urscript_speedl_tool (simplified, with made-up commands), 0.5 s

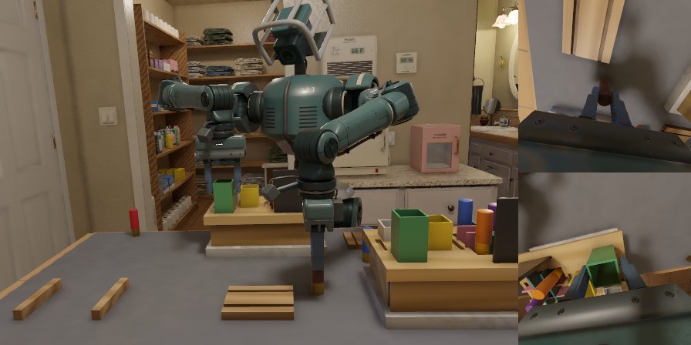R -92 199 882, 1 100 0, -100 1 7, 54. L 94 290 655, 0 100 0, 7 0 100, 21. Base. Camera 365, -1 18 98, 100 4 0

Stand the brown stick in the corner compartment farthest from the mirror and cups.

right: speedl(in_tool([-0.009, 0.022, -0.117, 0.00, 0.01, 0.00]), a=5)
right: rq_move(157)
left: speedl(in_tool([0.001, 0.036, -0.122, 0.00, 0.00, 0.00]), a=5)
left: rq_move(252)
set_base([0.000, 0.000, 0.000])
